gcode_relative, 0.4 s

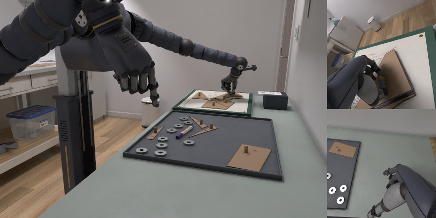R 425 -455 255, -26 48 -84, 88 -23 -41, 72, tips 15 -12 123, 15 106 124, 6 44 75, -10 40 66, -21 39 60. L 494 651 31, -3 -1 -100, 60 -80 -1, 1, tips 17 -34 106, 19 -57 108, 7 -44 68, -10 -42 60, -21 -41 54. Base. Camera 687 -977 363, -34 90 -26, 94 35 0

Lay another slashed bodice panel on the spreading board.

T2 G91 G1 X-0.3 Y-1.6 Z-5.5 A-0.2 B1.0 C0.5 S0.4
T2 M100 (thumb) 1.0 0.6 -0.1
